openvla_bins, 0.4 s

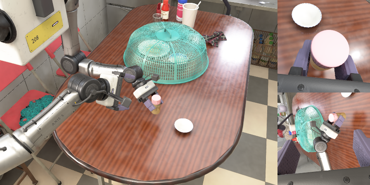R -44 -3 892, 65 6 76, -18 98 8, 94. L 76 56 1182, 59 80 -9, -71 47 -52, 41. Base. Camera 925, 1 -74 -67

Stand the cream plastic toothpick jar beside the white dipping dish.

128 128 128 128 128 128 255 128 128 128 128 128 128 86 168 127 128
